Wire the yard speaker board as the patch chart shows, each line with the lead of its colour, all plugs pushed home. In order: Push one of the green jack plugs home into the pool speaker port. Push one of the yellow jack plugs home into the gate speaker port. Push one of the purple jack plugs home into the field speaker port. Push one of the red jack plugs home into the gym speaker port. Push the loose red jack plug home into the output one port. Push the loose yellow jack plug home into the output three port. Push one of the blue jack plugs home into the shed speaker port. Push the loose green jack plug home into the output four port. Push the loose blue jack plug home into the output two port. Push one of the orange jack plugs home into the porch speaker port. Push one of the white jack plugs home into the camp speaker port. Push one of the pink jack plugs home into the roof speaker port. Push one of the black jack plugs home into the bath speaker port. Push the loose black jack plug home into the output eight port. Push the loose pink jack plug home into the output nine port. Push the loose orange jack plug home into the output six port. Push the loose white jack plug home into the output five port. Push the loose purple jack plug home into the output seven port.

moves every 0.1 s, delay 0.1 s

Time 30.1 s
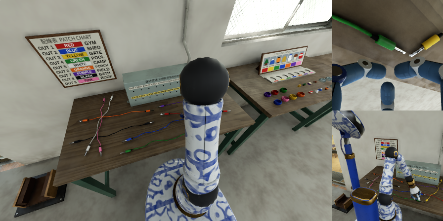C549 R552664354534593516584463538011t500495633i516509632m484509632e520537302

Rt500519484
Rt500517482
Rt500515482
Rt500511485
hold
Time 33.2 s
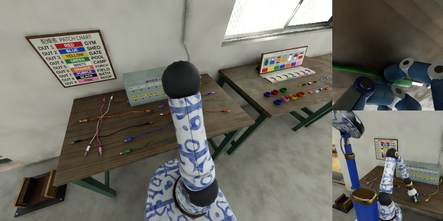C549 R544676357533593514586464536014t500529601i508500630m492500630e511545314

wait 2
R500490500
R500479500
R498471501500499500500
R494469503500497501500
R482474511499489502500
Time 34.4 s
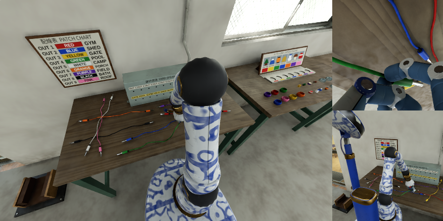C549 R524659369520596521566471569014t500528601i508500630m492500630e519538303

R453497524498473502500
R454497522499473502500
R453498520499473501500
R453500518500473501500e499509518
R453503516502473500500
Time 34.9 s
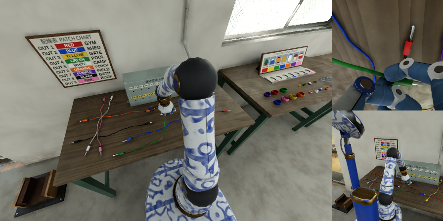C549 R500658380507597524528475593014t500528601i508500630m492500630e517541309

R454504513504474500500
R454506509506475501500
R455508507508476501500
R460509510507479501500
R466508516506483502500
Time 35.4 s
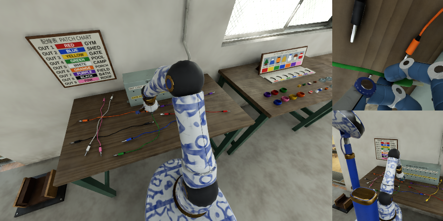C549 R475661387494595531482468593014t500528601i508500630m492500630e512546316

R478506520504490502500
R488503519
R495501512
hold
R501500500
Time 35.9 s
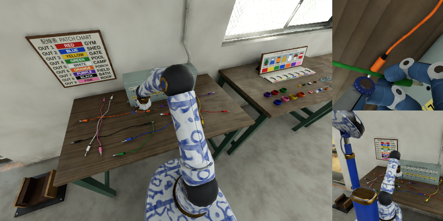C549 R463664396487593535468463587014t500528601i508500630m492500630e509553323

hold
R500500501
R499500508499501500500
R499500515499502499500
R498501519498503499500
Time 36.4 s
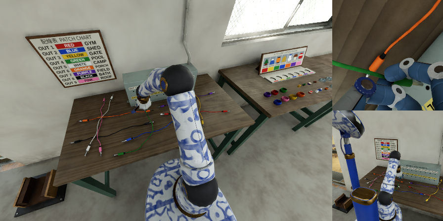C549 R463664398487593534469463588014t500528601i508500630m492500630e509555326

R498501518
R500502515499501499500
R501503511
R501503508
R500502506
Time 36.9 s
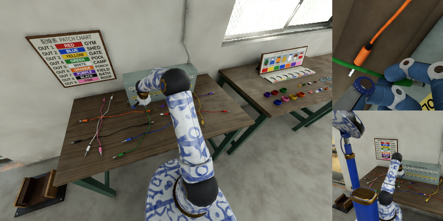C549 R463665406490594532470466589014t500528601i508500630m492500630e508560331

R499500505
R498498504
R498498503
hold
R500500500
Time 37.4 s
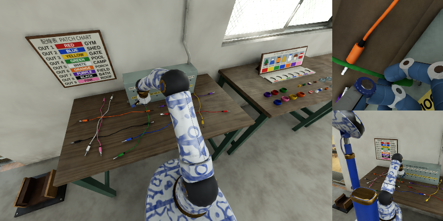C549 R462665408489594533470466589014t500528601i508500630m492500630e508561332

hold
R500500501501500501500
R498500506504500502500
R496500512507500502500
R495500516510500503500
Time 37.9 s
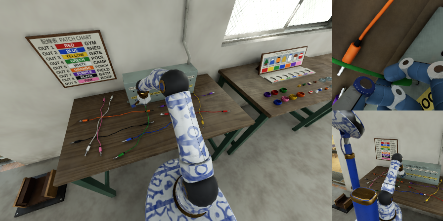C549 R461665411488592538471460587014t500528601i508499629m492499629e507561332

R494500517511500504500
R494500519510500503500
R494501517508500503500
R496500512506500502500t500499499i491503497
hold
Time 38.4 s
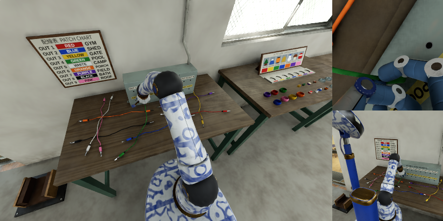C549 R459665417483584551474446580019t500528600i509492625m492492625e501561330

R497501509
Rt500500501
R497501507t500490515i499510508m501512508
R498501504t500463531i505516510m495517510
R500502500t500460529i511521511m488523511
R501502498i512523509m487525509
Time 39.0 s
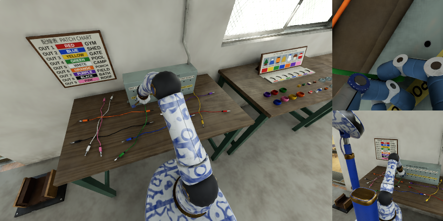C549 R459664417483584552474445579011t500513616i512493629m489493629e501560329

R501503498t500473514i510520505m490523505
R503497493t500473513i500505499m499504499
R504486493500502500500t500472513i496497498m504495498
R511479491499509500500t500478508i495495497
R519478486499517500500i497496498m503495498
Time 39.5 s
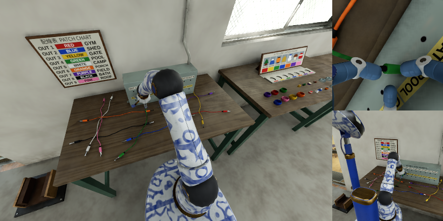C549 R461660414484584552475445580029t500478633i519513634m481514634e502556325

R524486486499524500500t500505499e487488477
R528496488498529500500t500513497
R530500488498531500500t500513497
R530500488498531500500
R529501488498531500500
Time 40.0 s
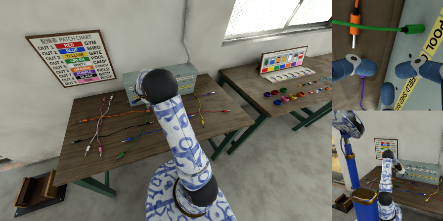C549 R476654406510585551517448584022t500480634i516509632m484509632e495551313

R530502489498531500500t500501499
R530502488498531500500
R531501488498531501500
R530501489498531501500
R530501489498531501500
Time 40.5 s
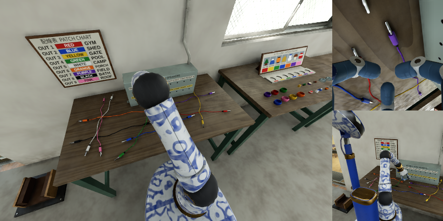C549 R494655399535587535561451562021t500482632i516509632m484509632e491553314

R530501490499530501500
R531501490499530501500
R531501489499530502500
R532501489499531502500
R531501489499530502500
